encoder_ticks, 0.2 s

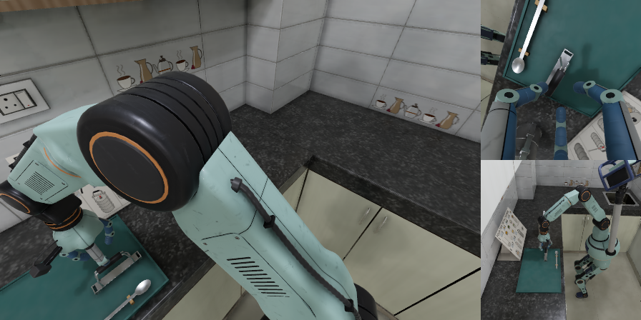R joints -24 25 93 -4 55 26, 464 211 118, 0 0 -100, 100 2 0, 47, tips 0 -32 147, 27 16 147, -28 16 147. Torso joints 260. Base. Camera 30 149 656, 51 -55 -67, -73 -68 0
1773,2328,3105,1998,2670,2338,47,0,-32,147,27,16,147,-28,16,147,260,0,0,2048

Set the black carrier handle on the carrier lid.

1774,2341,3114,1997,2648,2345,47,0,-32,147,27,16,147,-27,15,147,260,0,0,2048
